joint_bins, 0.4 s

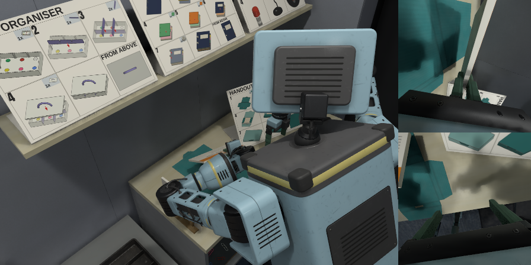R joints 134 49 -111 120 99 -75 53, 428 -207 146, -1 6 -100, 24 -97 -6, 110. L joints 87 20 -83 125 9 -100 172, 487 14 136, 82 -11 -56, 55 -7 83, 9. Torso joints 416. Base. Camera -329 574 1063, 68 -36 -63, -51 -86 -6

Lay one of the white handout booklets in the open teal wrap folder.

116 129 142 128 124 120 130 255 119 128 137 129 119 128 118 1 130 128 128 128
